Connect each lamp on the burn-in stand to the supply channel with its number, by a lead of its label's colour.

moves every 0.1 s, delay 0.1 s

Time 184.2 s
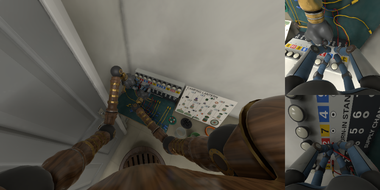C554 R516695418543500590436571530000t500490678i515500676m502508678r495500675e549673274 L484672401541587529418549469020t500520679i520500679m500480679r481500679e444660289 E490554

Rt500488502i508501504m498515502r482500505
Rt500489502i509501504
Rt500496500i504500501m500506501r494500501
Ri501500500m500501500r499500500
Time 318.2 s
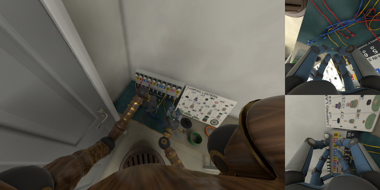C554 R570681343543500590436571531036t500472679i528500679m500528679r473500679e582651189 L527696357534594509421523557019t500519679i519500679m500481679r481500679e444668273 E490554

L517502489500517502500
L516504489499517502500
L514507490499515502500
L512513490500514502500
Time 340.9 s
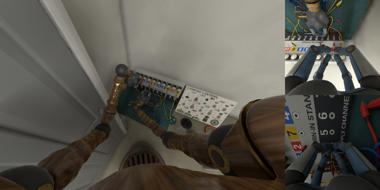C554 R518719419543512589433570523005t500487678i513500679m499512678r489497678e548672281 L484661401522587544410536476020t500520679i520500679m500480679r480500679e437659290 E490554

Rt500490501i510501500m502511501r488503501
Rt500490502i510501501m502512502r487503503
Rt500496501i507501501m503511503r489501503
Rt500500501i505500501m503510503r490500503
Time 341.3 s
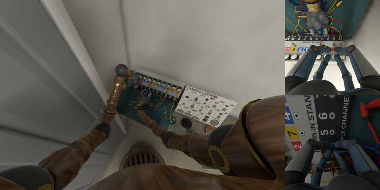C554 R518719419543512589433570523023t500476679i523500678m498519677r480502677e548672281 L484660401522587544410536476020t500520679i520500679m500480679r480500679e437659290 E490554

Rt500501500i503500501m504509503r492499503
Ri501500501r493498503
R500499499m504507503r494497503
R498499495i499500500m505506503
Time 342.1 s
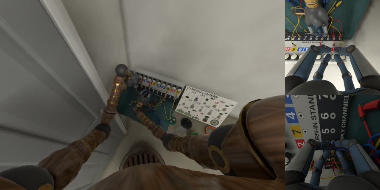C554 R515718414543512589433570523032t500477679i524500679m503529681r472499681e549672278 L484661401522587544410536476020t500520679i520500679m500480679r480500679e437659290 E490554

R493490485t500499500i500501500m497496498r504501498
R495491488i501500500m497496498
R497489488501500499500t500498500i502500500m499499499r500501499
R496484484502500499500
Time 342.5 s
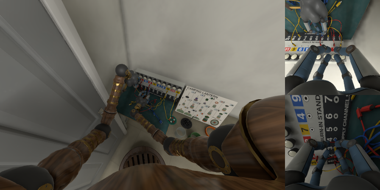C554 R512714408543512589433570523029t500476679i524500679m500525680r475499679e549674272 L484661401522587544410536476020t500520679i520500679m500480679r480500679e437659290 E490554

R494478478503500499500t500498500i502500500m500502500r498501500
R492472472504500498500t500498500m500502500
R491468467505500498500t500498500i502500500m500502500r498500500 L501499498
R491467465505500498500 L506502498
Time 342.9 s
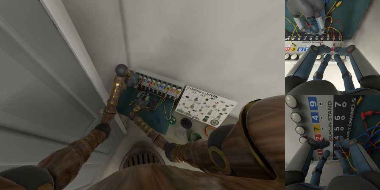C554 R509703397543508590434571526033t500474679i526500679m500526679r474500679e551675264 L484660401522587544410536476020t500520679i520500679m500480679r480500679e437659290 E490554

R493468465504500498500t500499500 L513505498500500501500
R500471467504500498500 L523510497499499501500
R508475468504500498500e505499468 L533513496498499501500
R519481469e506497461 L541517495498500502500
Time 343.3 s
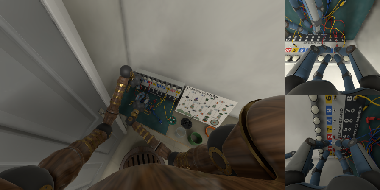C554 R508690383543502590435571528035t500472679i527500679m500527679r472500679e554675251 L492664400521588543410534475020t500520679i520500679m500480679r480500679e439659291 E490554

R528487470502501499500 L546519494498500502500
R536491471 L549521493498500501500
R541494473 L549521493498500501500
R542495473 L548520494498500501500
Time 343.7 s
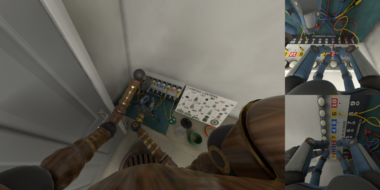C554 R521684370543501590436571530035t500472679i527500679m500527679r472500679e558673231 L512673398519590540409531473020t500520679i520500679m500480679r480500679e446657293 E490554

R542496473 L547521494497500501500
R541496473 L542524495498500501500
R540495474 L534528496498500501500
R535495476 L524534496
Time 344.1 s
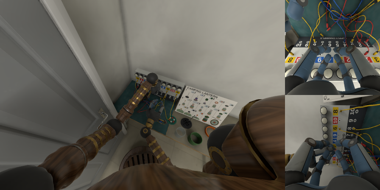C554 R539683359543501590436571530035t500472679i527500679m500527679r472500679e565666211 L532684397516592536408527472019t500520679i520500679m500480679r480500679e455654297 E490554

R528496480 L515538497
R519498486 L506543498500500500500
R512498491 L500546499
R505499495 L497543499500500499500
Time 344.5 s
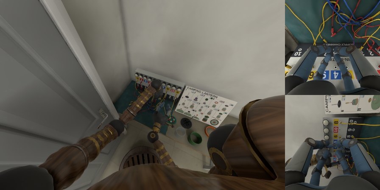C554 R551682352543500590436571530035t500472679i527500679m500527679r472500679e571660200 L538702396515593535408526471019t500520679i520500679m500480679r480500679e458654296 E490554

R501499498 L497535499500500499500
L498524500
L499515499500500500500
L499507499
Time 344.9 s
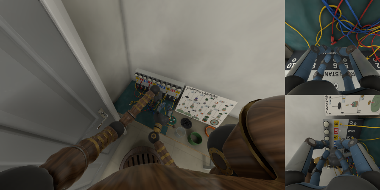C554 R552681351543500590436571530035t500472679i527500679m500527679r472500679e571659199 L537717396516593534408526471019t500520679i520500679m500480679r480500679e458656293 E490554

L499501499
hold
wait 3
R498499498
hold
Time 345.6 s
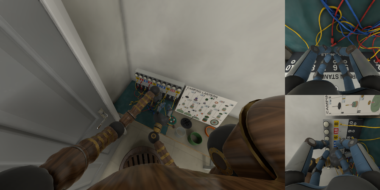C554 R552681351543500590436571531035t500472679i527500679m500527679r472500679e571659199 L537718396515593534408526471019t500520679i520500679m500480679r480500679e459656293 E490554

hold
hold
L499503499
L499509500
L500515501500500499500
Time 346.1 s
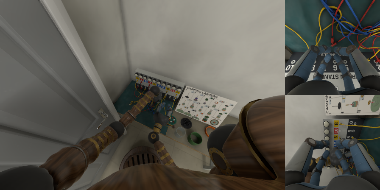C554 R552681351543500590436571531035t500472679i527500679m500527679r472500679e571659199 L537718396515593534408526471019t500520679i520500679m500480679r480500679e459656293 E490554

L501518502
L501518502
L501514501
L500508500
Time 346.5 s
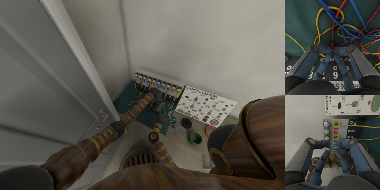C554 R552681351543500590436571530035t500472679i527500679m500527679r472500679e571659199 L538726397516593534408527471019t500520679i520500679m500480679r480500679e460655294 E490554

L499504499
hold
L499500498
Lt500497500i498500500m500503500r503500500
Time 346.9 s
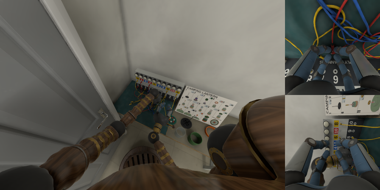C554 R552681351543500590436571531035t500472679i527500679m500527679r472500679e571659199 L538729398516593534408527471019t500519679i520500679m500480679r480500679e460655294 E490554

Lt500495500i495500500m500505500r505500500
L499499499500501500500t500494500m500505500r505500500
Lt500494500i494500500m500505500r506500500
Lt500493499i493501499m500505500r501500500
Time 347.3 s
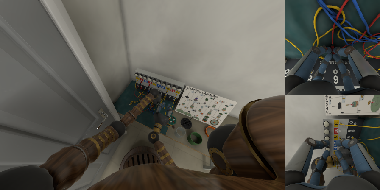C554 R552681351543500590436571531035t500472679i527500679m500527679r472500679e571659199 L538729397516593534408527471012t500516680i518499680m500484679r484500679e460655294 E490554

Lt500492499i492501499m500506500
Lt500497498i491502498m500506499
Li490502498m500506499
Lt500489495i485503492m501510494r511500495
